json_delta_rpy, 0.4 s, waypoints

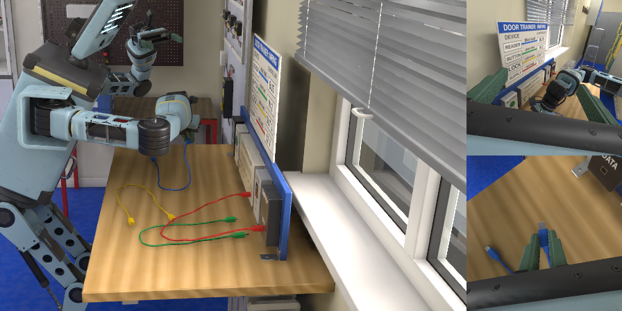R 489 36 107, 22 52 -82, 93 -38 1, 15. L 402 139 444, 48 -87 -7, -87 -47 -15, 110. Base. Camera 422 -1914 764, 11 93 -35, 99 -11 4

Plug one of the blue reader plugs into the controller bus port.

{"right": {"position": {"x": 20.0, "y": -42.0, "z": -1.4}, "rotation": {"roll": 0.1, "pitch": 0.0, "yaw": -17.5}, "grip": 0.00}, "left": {"position": {"x": 0.2, "y": -0.2, "z": 0.0}}, "base": {"forward": 0.2, "left": 0.0, "turn_left": 0.0}}
